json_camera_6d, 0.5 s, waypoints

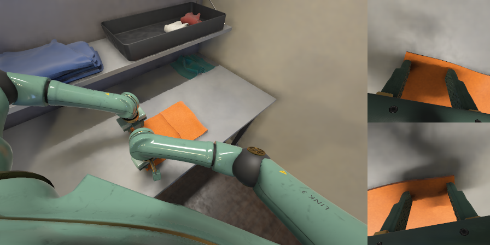R -132 162 561, -8 48 87, -77 52 -37, 55. L -235 25 658, -14 42 90, 77 -53 37, 55. Base. Head 17 54. Camera 566, 0 -58 -81
{"right": {"position": [-0.132, 0.162, 0.561], "rotation": [0.635, 0.700, -0.327, -0.768, 0.525, -0.367], "gripper": 0.055}, "left": {"position": [-0.235, 0.025, 0.658], "rotation": [-0.624, -0.742, 0.243, 0.768, -0.525, 0.367], "gripper": 0.055}, "base": [0.000, 0.000, 0.000], "head": [0.300, 0.948]}

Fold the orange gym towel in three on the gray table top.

{"right": {"position": [-0.130, 0.162, 0.563], "rotation": [0.635, 0.698, -0.330, -0.768, 0.524, -0.369], "gripper": 0.043}, "left": {"position": [-0.233, 0.025, 0.661], "rotation": [-0.628, -0.741, 0.240, 0.764, -0.528, 0.370], "gripper": 0.043}, "base": [0.000, 0.000, 0.000], "head": [0.300, 0.948]}
